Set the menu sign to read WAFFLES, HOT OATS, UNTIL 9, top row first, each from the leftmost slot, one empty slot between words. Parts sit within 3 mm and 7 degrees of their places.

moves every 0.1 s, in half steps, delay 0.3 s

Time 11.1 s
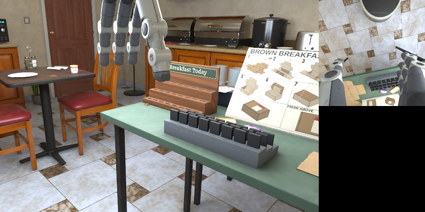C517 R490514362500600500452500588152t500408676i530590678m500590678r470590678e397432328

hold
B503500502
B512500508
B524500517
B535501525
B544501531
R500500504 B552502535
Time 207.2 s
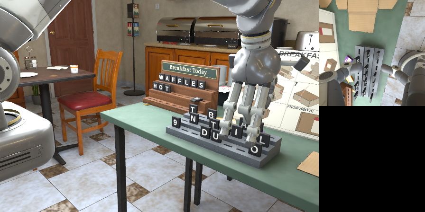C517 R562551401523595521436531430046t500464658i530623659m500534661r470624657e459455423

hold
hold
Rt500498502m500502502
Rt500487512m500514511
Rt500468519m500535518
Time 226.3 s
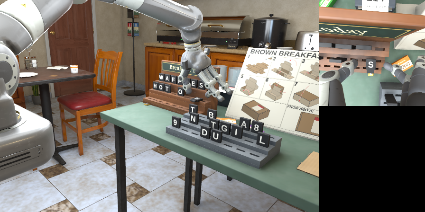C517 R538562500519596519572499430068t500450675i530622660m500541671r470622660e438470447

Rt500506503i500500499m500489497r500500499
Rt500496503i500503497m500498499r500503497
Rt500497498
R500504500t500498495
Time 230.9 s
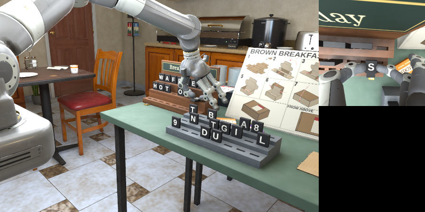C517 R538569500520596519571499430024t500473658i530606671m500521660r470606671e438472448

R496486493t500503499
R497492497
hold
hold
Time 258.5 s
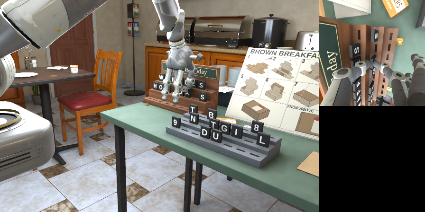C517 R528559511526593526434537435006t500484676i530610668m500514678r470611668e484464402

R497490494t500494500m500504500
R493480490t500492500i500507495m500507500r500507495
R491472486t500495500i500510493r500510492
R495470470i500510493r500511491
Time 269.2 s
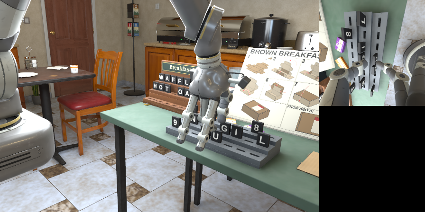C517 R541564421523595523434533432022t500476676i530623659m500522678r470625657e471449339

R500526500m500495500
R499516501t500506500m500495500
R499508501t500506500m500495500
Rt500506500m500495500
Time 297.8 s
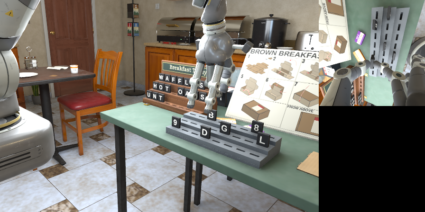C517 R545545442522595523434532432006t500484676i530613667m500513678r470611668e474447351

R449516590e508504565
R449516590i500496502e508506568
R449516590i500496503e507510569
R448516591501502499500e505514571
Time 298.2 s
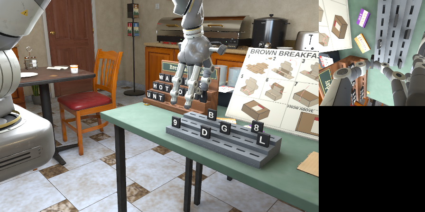C517 R533549463522595523434532432006t500484676i530614666m500513678r470610668e476447365

R449516590i500498501
R449516590
R449516590
R451520588
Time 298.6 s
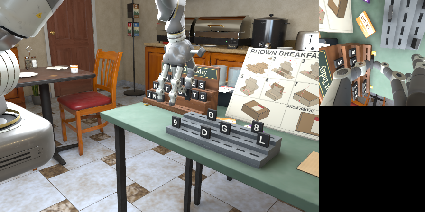C517 R522553483523595523433532433006t500484676i530612667m500513678r470610668e478450380

R458524584
R463530575
R478530550
R491528527
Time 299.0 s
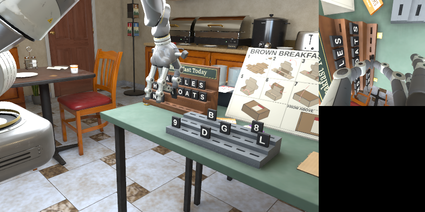C517 R511557503523595523433532433006t500484676i530610668m500513678r470610668e478455397

R500518511
R502508504500500500500
hold
R501500499
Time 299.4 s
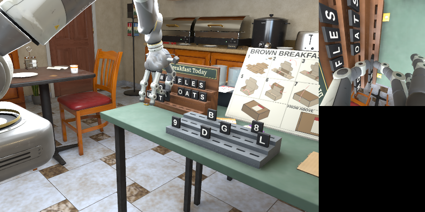C517 R506563515523595522433532433006t500484676i530610668m500513678r470610668e478461409

hold
hold
R500506500499500501500
R501510501497500503500
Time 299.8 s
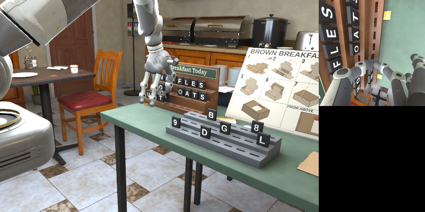C517 R506565516523595523433532433006t500484676i530610668m500513678r470610668e478462410

R503510503
R501508501
R500506500
R501506501501500499500
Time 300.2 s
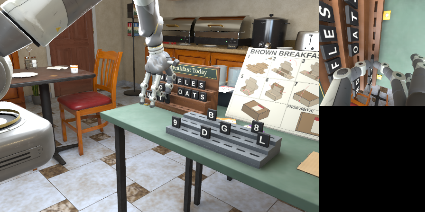C517 R506566516522595522433531433006t500484676i530610668m500513678r470610668e479463410

R506508503507500493500e500496494
R506506505514500488500
R504500504511500491500
R501498501
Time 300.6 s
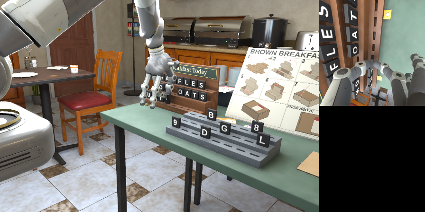C517 R506567516522595522433531433006t500484676i530610668m500513678r470610668e479464411

hold
hold
R500500500t500501499m500498499
R500502500t500499500m500499500
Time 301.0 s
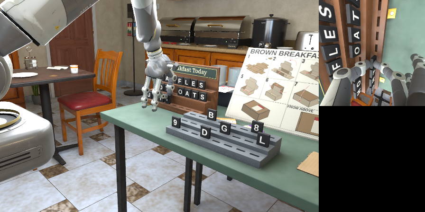C517 R507568517528592528435539435006t500484676i530610668m500513678r470610668e478462409

Rt500499500m500502500
R500502500t500497500m500503500
R499498499t500496500m500504500
R496490496t500492500i500504497m500507500r500504497
R494478492t500491500i500509494r500509494
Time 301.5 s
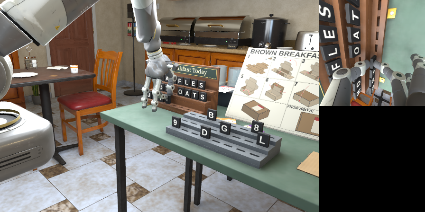C517 R507568517527592528435539435008t500483676i530610668m500514678r470610668e478462410

R494470483t500496500i500510493r500510493
R502466469i500509493r500508494
R514468453i500507495r500506495
R526476437499500501500r500505496
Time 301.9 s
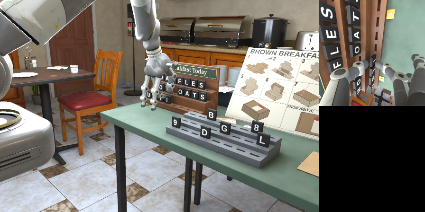C517 R507567517528592528435539435017t500479676i530612667m500519678r470612666e477460408

R538482426
R548488416i500501499
R552492412497500503500e513488427
R556494410
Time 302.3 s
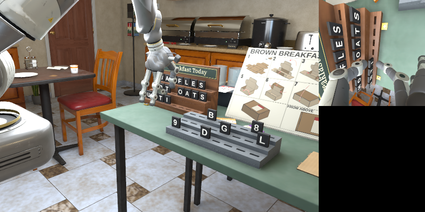C517 R509559506528592528435539435023t500476676i530624658m500522678r470623658e476453399

R559496410
R556496410497500503500
R556496410
R558498412
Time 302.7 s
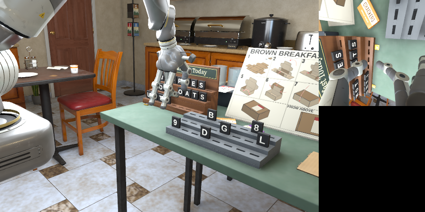C517 R519557489527592527434538435023t500476676i530624657m500522678r470625657e477449383

R558496412499498501500
R556496410497498503500e510512433
R556496410e509514435
R558496409e505514439
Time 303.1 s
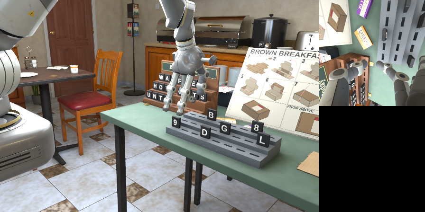C517 R533556467526593526434537434023t500476676i530624657m500522678r470625657e478448368

R556494410499500501500e502516442
R556496410e505520445
R558496412497500500500e505522447
R556498410497500500500
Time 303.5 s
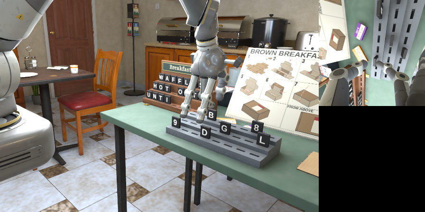C517 R546555446524594525434535433023t500476676i530624657m500522678r470625657e479451353

R555502412499500501500
R554508416
R548518425
R532526451
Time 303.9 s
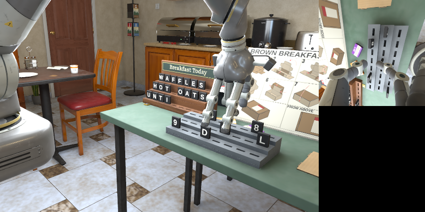C517 R557554429524594524434534432023t500476676i530624657m500522678r470625657e480456341

R515528475
R505520491
R501510499
hold
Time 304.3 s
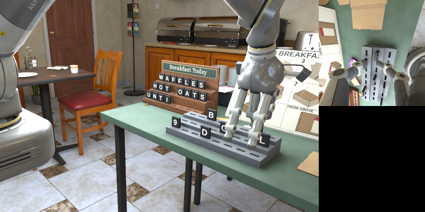C517 R569558410523594524434533432023t500476676i530625657m500522678r470625657e482462332

hold
R500498500499500501500
hold
hold
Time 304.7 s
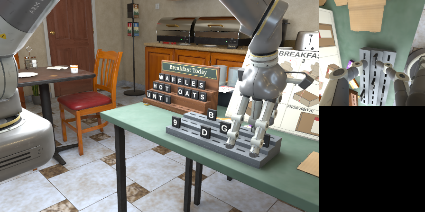C517 R570561409523594524434533432023t500476676i530625657m500522678r470625657e483463332

R497516500t500504500m500495500
R497530500m500494500
R499526501t500504500
R499516501t500504500m500494499
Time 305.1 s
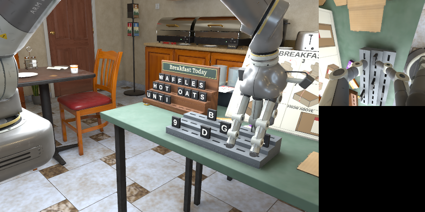C517 R570561409522595523434532432023t500476676i530625657m500522678r470625657e483463332

R500508500t500504501m500494500
Rt500504500
Rt500505500m500495500
Rt500502499i500499501m500497498r500499501
